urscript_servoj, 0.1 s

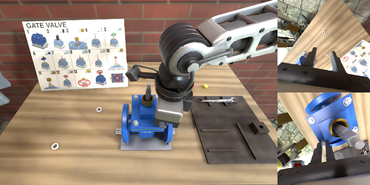R joints 106 28 -103 128 -82 78 19, 296 -65 160, 0 0 -100, 98 -21 0, 12. L joints 145 73 -122 129 -65 97 -7, 301 283 274, 0 0 -100, 87 50 0, 43. Torso joints 354. Base. Head 0 49. Camera 118 0 476, 66 0 -75, 0 -100 0
servoj([1.8439, 0.4955, -1.7933, 2.2327, -1.4310, 1.3556, 0.3341]) # right
rq_move(227) # right
servoj([2.5373, 1.2746, -2.1360, 2.2597, -1.1413, 1.6959, -0.1154]) # left
rq_move(156) # left
set_torso([0.354])
set_base([0.000, 0.000, 0.0000])
set_head([0.0001, 0.8492])

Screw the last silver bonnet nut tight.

servoj([1.8766, 0.4822, -1.8238, 2.2351, -1.4162, 1.3220, 0.8265]) # right
rq_move(239) # right
servoj([2.5361, 1.2740, -2.1366, 2.2589, -1.1421, 1.6950, -0.1160]) # left
set_base([0.000, 0.000, 0.0001])
